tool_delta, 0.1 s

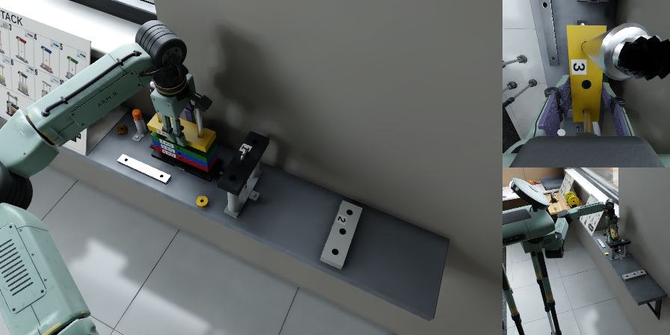R -142 669 567, 3 100 9, 44 -9 90, 50. Base. Camera 806, 2 83 56, 100 -2 0

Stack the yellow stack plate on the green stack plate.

R500498514500500500489 B500500500
